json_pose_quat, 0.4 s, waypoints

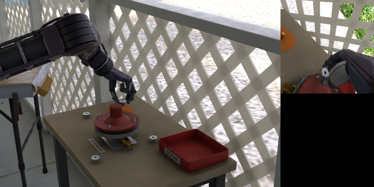R 569 -226 106, -7 -16 -98, 91 -42 0, 19, tips 12 23 105, 20 54 105, 5 55 105, -9 36 47, -18 36 42. Base. Camera -300 -1114 613, 68 64 -36, 67 -74 -3
{"arm": {"position": [0.569, -0.226, 0.106], "rotation": [0.048, 0.841, 0.534, -0.074], "gripper": 0.019, "thumb": [0.012, 0.023, 0.105], "index": [0.020, 0.054, 0.105], "middle": [0.005, 0.055, 0.105], "ring": [-0.009, 0.036, 0.047], "little": [-0.018, 0.036, 0.042]}, "base": [0.000, 0.000, 0.000]}

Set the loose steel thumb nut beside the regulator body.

{"arm": {"position": [0.621, -0.195, 0.067], "rotation": [0.054, 0.815, 0.573, -0.073], "gripper": 0.004, "thumb": [0.013, 0.032, 0.102], "index": [0.019, 0.048, 0.103], "middle": [0.005, 0.049, 0.103], "ring": [-0.009, 0.036, 0.046]}}
